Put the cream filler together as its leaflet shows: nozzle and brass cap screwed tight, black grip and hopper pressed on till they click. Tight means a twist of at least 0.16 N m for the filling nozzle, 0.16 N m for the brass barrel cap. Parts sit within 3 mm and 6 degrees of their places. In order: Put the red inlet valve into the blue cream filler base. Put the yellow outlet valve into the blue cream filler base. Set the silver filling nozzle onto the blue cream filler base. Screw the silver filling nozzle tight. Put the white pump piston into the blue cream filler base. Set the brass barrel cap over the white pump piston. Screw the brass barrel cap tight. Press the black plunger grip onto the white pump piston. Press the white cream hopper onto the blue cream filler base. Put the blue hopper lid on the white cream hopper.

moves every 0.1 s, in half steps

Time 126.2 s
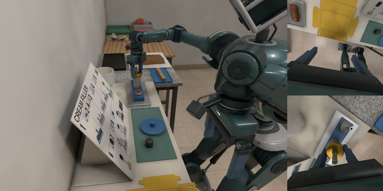C531 R493615503500600500565500576052e553568547 L542586329500600500489500599110e599561290

R498500499500538500490
R498500499500582500500e502496501
R498500499500606500500
R500500500500614500500
R500500500499612502500
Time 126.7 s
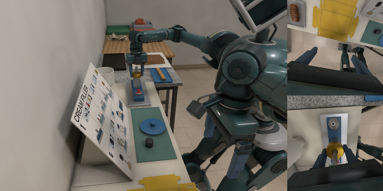C531 R493616503500600500598500518052e553567546 L542586329500600500489500599110e599561290

R500500500499614502500e501494498
R500500500499612502500
R500500500499614502500
R500500500501614503500
R502500501501612503500
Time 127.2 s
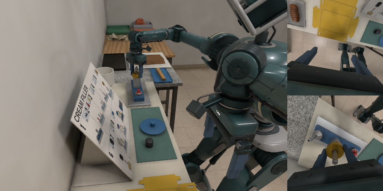C531 R493616503500600500573499432052e553567546 L542586329500600500489500599110e598562290

R503500499502614501500e500494500
R503500499502612501500
R503500499502612501500
R503500499502614501500
R503500499500612500500
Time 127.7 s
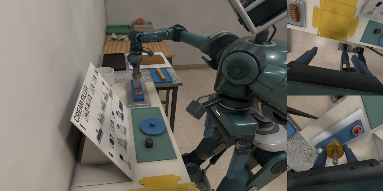C531 R492616503500600500470500405052e553567547 L542586329500600500489500599110e598562290

R504500497500614500500
R502500497500614500500e500496500
R502500497500612500500
R502500497500610500500
R502500497500612500500
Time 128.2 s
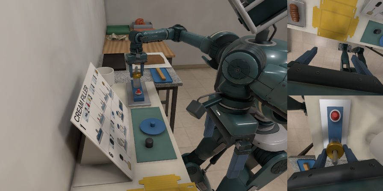C531 R493616504500600500403500477052e553567547 L542586329500600500489500599110e599561290

R502500497499614502500e502498501
R500500496499610502500
R500500496499576502500
R500500496499532502500
hold
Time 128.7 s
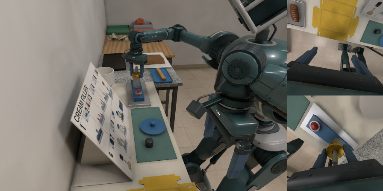C531 R493616504501600500414500550052e553566547 L542586329500600500489500599110e599561290

hold
R500500500500500500500
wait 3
R500500500500500500515
R500500500500500500511
hold
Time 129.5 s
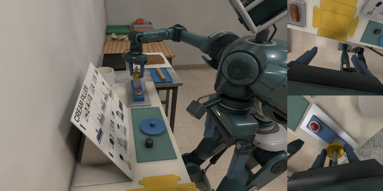C531 R493616504501600500414500551061e553567547 L542586329500600500489500599110e599561290

hold
hold
R499500497499468502500
R499500497499424502500
R499500497500396500500
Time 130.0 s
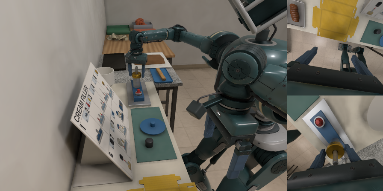C531 R493616503500600500402500518063e553567547 L542586329500600500489500599110e599561290

R500500500501388498500
R498500499500388500500
R500500500500386500500e502498501
R500500500500386500500
R500500500500388500500
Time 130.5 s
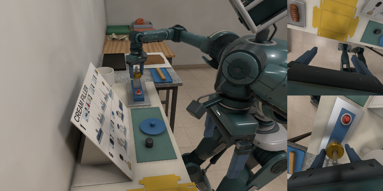C531 R493616503500600500434500425063e553567547 L542586329500600500489500599110e599561290

R500502500501386498500
R500500500501388498500
R500500500500386500500e502498501
R500500500500386500500
R500500500500386500500
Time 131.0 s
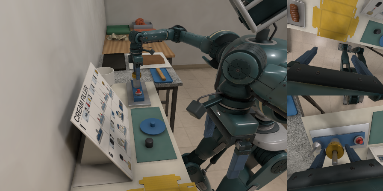C531 R493616503500600500521500402063e553567547 L542586329500600500489500599110e599561290

R500500500500388500500
R500500500500388500500
R500500500501386498500e500494500 Le499500502
R500500500501388498500
R500498500500388500500
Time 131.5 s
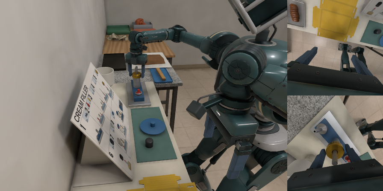C531 R493616503500600500594500467063e553567546 L542586329500600500489500599110e599561290

R500500500498386499500
R500500500501386498500
R500500500501386498500
R501500498500386500460
R500500500500416500460e502498501
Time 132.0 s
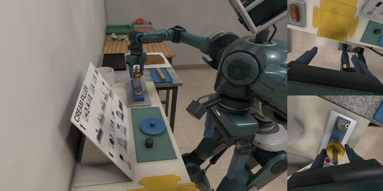C531 R493616503500600500571500570056e553568547 L542586329500600500489500599110e599561290

R500500500500458500460
R498500499500490500460
R498500499500500500490
R498500499500530500490
R498500499500574500490
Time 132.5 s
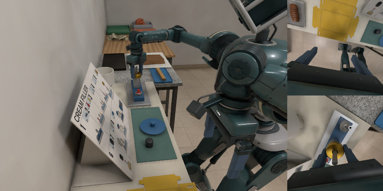C531 R493616503500600500569500572052e553568547 L542586329500600500489500599110e599561290

R498500499499604502500
R498500499499614502500e502496501
R498500499499614502500
R500500500499614502500
R500500500501612503500
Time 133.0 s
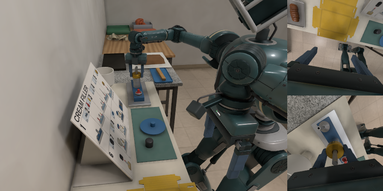C531 R493616503501600500596499472052e553568546 L542586329500600500489500599110e599560290

R500500500501614503500
R500500500501614503500e502494501 Le499500502
R500500500501612503500
R503500499502614501500
R503500499502614501500
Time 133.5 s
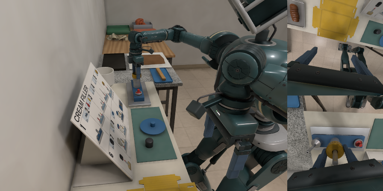C531 R492616503500600499525499403052e553568547 L542586329500600500489500599110e599561290

R503500499502612501500
R503500499502612501500
R504500497502612501500e502496501
R504500497502612501500 Le496506500
R502500497501612498500
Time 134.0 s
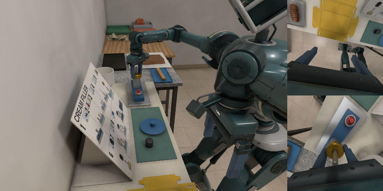C531 R492616504499600500430500428052e553567547 L542586329500600500489500599110e599561290

R502500497500612500500e500498500
R502500497500614500500
R502500497500614500500
R500500496500612500500
R500500496499612502500e502496501
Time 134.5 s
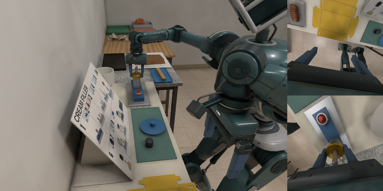C531 R493617504500600501401500513052e553568547 L542586329500600500489500599110e599561290

R500500496499582502500
R500500496499538502500
R498500495499510502500
hold
R500500500500500500500
hold
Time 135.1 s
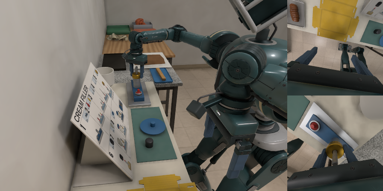C531 R493617504500600500413500549052e553567547 L542586329500600500489500599110e599561290

hold
hold
hold
R500500500500500500514
R500500500500500500511
hold
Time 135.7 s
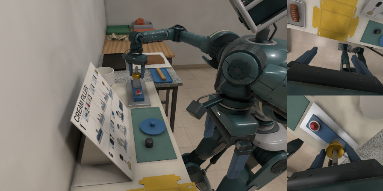C531 R493617504500600500413500549063e553567547 L542586329500600500489500599110e599561290

hold
R499500497500478500500
R499500497500436500500
R499500497500402500500
R499500497500390500500
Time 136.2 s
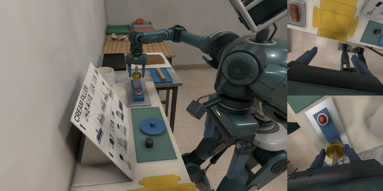C531 R493617503500600500400500501063e553567547 L542586329500600500489500599110e599561290

R500500500500386500500
R500500500500388500500
R500500500501386498500e502498501
R500500500501386498500
R500500500500388500500
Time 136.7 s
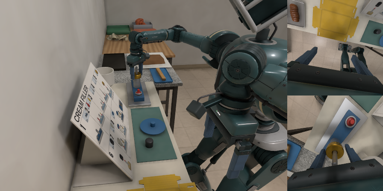C531 R493617503500600500447500415063e553568547 L542586329500600500489500599110e599561290

R500500500498388499500
R500500500500386500500e502498501
R498500499500388500500
R500500500501388498500
R500500500501390498500
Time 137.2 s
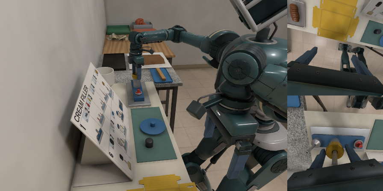C531 R493617503500600500536500407063e553568547 L542586329500600500489500599110e599560290

R500500500500388500500
R500500500500388500500e501494498
R500500500500386500500
R500498500500388500500
R500500500501386498500
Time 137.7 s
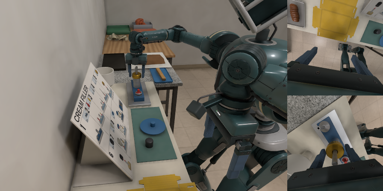C531 R493616503500600500600500493063e553568547 L542586329500600500489500599110e599561290

R500500500501386498500
R501502498501388498500
R502500501498386499500
R502500501498408499460
R500500500500450500460e502496501
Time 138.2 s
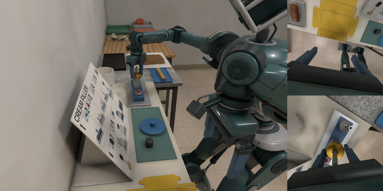C531 R493617503500600500569500572057e553569547 L542586329500600500489500599110e599561290

R498500499500486500460
R498500499500498500490
R498500499500524500490
R498500499500570500490
R498500499500606500500
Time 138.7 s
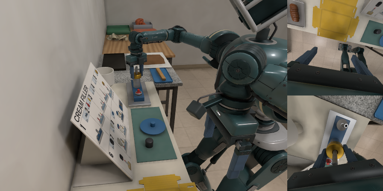C531 R493617503500600500585500552052e553568547 L542586329500600500489500599110e599561290

R498500499502620501500
R498500499502620501500e499492497
R500500500500618500500
R500500500499622502500
R500500500499622502500
